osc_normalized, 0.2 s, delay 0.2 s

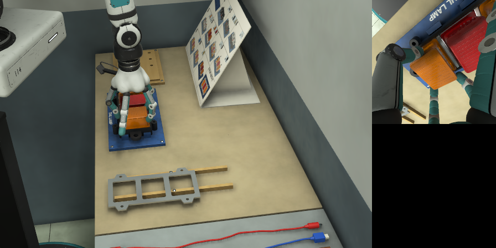R 332 214 71, -2 1 -100, 93 37 -2, 80, tips 0 -42 149, 112 -36 130, 30 41 149, -30 41 149, -112 -36 130. Base. Camera 802 -985 901, -21 80 -57, 97 23 -3

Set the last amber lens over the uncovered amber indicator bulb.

[0.002, -0.004, 0.002, -0.006, -0.001, -0.001, 0.18, 0.000, 0.000, 0.000, 0.000, 0.000, 0.000, 0.000, 0.000, 0.000, 0.000, 0.000, 0.000, 0.000, 0.000, 0.000, 0.000, 0.000, 0.000]
